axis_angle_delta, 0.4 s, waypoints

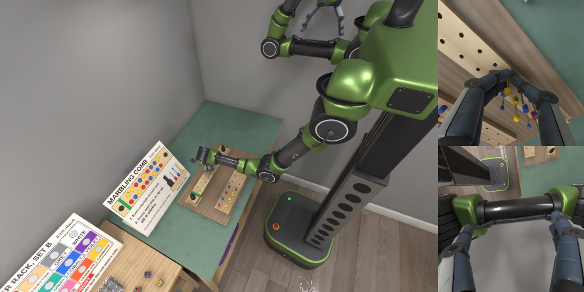R 260 -219 1525, 0 0 -100, 100 0 0, 126, tips 0 -75 146, 12 74 147, -12 74 147. L 622 247 848, 0 0 -100, 72 -70 0, 1, tips 0 9 146, 12 -8 146, -12 -10 146. Base. Camera 77 759 1898, 42 -50 -76, -83 -55 -9

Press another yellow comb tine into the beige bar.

right position: 0.0 0.0 0.0
left position: -0.2 0.0 1.0; gripper: 0.8; thumb: 0.0 0.5 0.0; index: 0.0 -0.5 0.0; middle: 0.0 -0.3 0.0
base: 0.0 0.0 0.0
